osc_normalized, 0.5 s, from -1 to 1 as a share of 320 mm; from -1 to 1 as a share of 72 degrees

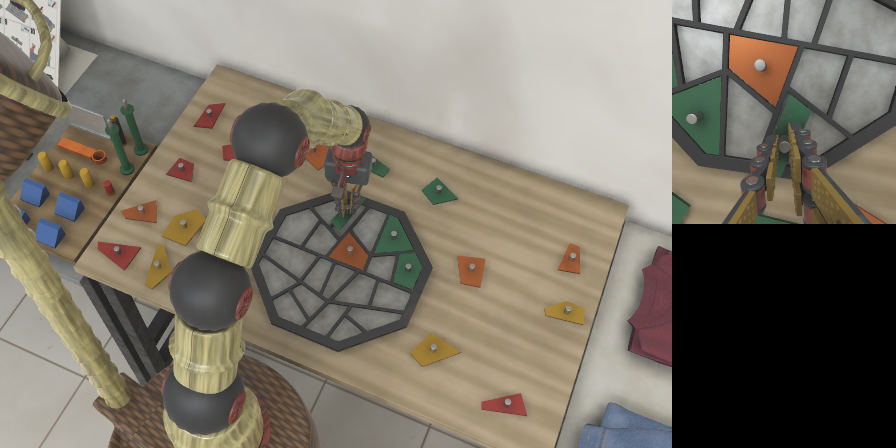R 602 127 65, 0 0 -100, -40 92 0, 10. Base. Camera -194 -434 1550, 42 32 -85, 59 -81 -1

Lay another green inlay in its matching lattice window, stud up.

[0.006, -0.003, -0.061, -0.004, -0.015, -0.012, 1.00, 0.000, 0.000, 0.000]
